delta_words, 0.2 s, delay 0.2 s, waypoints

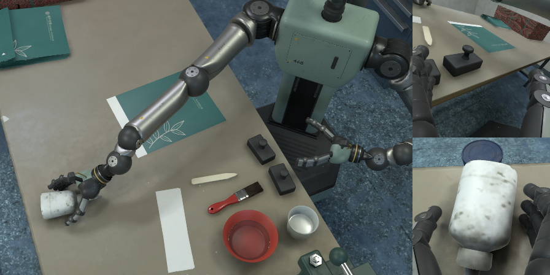R -382 1394 662, -76 55 -33, -42 -4 91, 109, tips 0 -64 145, 23 62 147, 0 62 147, -23 62 147. L 388 1330 872, -95 7 30, 28 -26 93, 126, tips 0 76 145, 23 -74 147, 0 -74 147, -23 -74 147. Camera 1425, 4 83 55, 100 -5 0

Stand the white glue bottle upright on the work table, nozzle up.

R left 1 close 12t500506500i500493500m500493500r500493500 L left 1
